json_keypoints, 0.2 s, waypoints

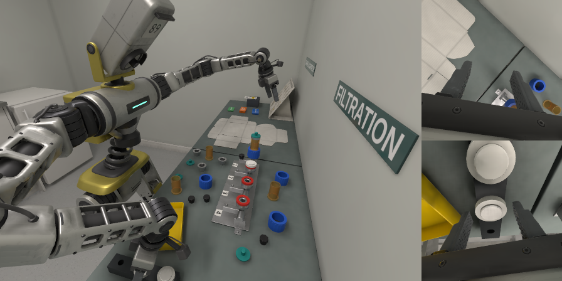R 266 -288 45, -32 -9 -94, 27 -96 0, 63. L 526 500 329, 36 21 -91, 50 -87 0, 60. Base. Camera 534 -532 594, -27 84 -46, 95 31 1
{"right": {"points": [305.2, -276.7, 158.0, 255.1, -248.0, 45.0, 277.7, -327.7, 45.1]}, "left": {"points": [482.5, 473.9, 438.1, 545.9, 464.8, 329.0, 505.6, 534.3, 329.4]}, "base": [0.0, 0.0, 0.000]}

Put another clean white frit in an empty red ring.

{"right": {"points": [305.2, -276.8, 158.0, 258.3, -259.6, 45.0, 274.4, -316.3, 45.1]}, "left": {"points": [482.5, 473.8, 438.1, 545.9, 464.7, 329.0, 505.6, 534.3, 329.4]}}
